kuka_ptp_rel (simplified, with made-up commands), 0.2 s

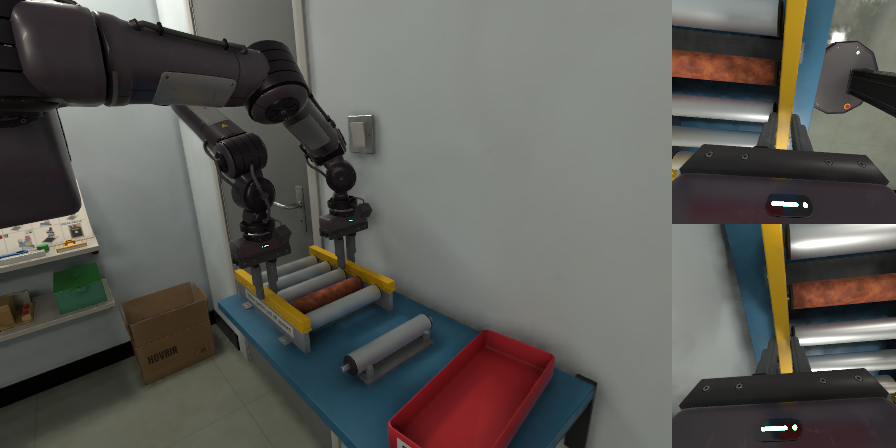R joints 87 3 -125 43 -62 23 54, 620 -111 71, 0 -1 -100, -99 14 0, 18. L joints 96 -10 -124 84 -55 10 87, 408 -83 71, 0 0 -100, -99 13 0, 19. Torso joints 871. Base. Camera 45 -689 423, 66 69 -30, 71 -70 -7

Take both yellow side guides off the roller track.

R: GRIP(0.0)
L: PTP_REL {A1 0.04, A2 0.18, A3 0.02, A4 0.31, A5 0.01, A6 -0.13, A7 0.07}
L: GRIP(0.4)
